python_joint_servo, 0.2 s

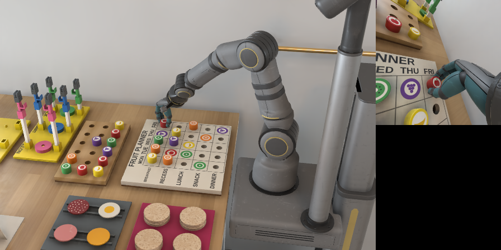R joints 8 11 -20 123 -37 13 53, 438 -212 39, 1 0 -100, 70 -71 0, 24, tips 13 21 105, 20 58 106, 5 58 105. Torso joints 506. Base. Camera 122 1179 984, 14 -82 -56, -99 -16 -1
arm.servo_j([0.133, 0.196, -0.345, 2.155, -0.641, 0.225, 0.926])
arm.gripper.move(0.024)
arm.move_thumb(0.013, 0.021, 0.105)
arm.move_index(0.020, 0.058, 0.106)
arm.move_middle(0.005, 0.058, 0.105)
torso.move(0.506)
base.move(0.000, 0.000, 0.000)

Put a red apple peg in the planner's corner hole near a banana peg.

arm.servo_j([0.131, 0.197, -0.347, 2.156, -0.643, 0.224, 0.929])
arm.gripper.move(0.027)
arm.move_thumb(0.013, 0.021, 0.104)
arm.move_index(0.020, 0.060, 0.106)
arm.move_middle(0.005, 0.060, 0.105)
